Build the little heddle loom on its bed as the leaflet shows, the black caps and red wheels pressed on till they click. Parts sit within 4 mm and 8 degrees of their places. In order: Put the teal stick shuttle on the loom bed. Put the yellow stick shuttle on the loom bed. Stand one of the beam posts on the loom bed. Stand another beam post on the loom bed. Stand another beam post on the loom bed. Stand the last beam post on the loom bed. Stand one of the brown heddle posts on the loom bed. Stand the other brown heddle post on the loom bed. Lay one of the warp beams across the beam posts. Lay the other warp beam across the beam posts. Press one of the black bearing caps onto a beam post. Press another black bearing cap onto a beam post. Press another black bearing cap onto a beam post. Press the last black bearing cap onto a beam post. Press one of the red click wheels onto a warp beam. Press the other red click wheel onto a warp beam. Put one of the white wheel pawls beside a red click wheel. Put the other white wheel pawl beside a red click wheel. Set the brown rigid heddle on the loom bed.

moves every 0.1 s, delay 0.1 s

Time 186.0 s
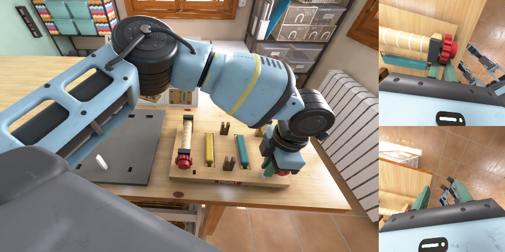C545 R620583280499600500545500411060e637534205 L554604310499600499493499400013e482526319 E524545

hold
L500500500500500500517
hold
hold
hold
L500492500
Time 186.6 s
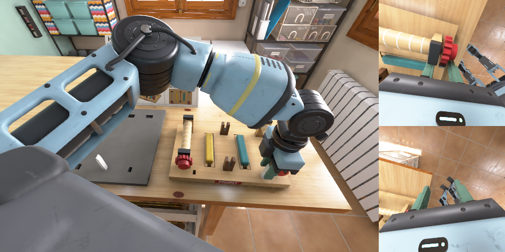C545 R620583280499600500545500411060e637534205 L554604310499600499493499400030e482526319 E524545

L500478500
L499460500
L498445500e492472495
L490439503e486468496
L477441507e474469501
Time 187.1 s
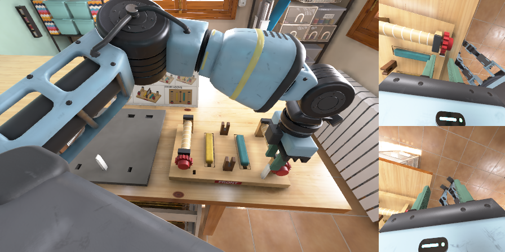C545 R620583280499600500545500411060e637534205 L554589310499600499494499400030e480518318 E524545

L461460514e459477509
L447481520e447486515
L438499522e440496517
L436508522e437502515
L435512519e436506511
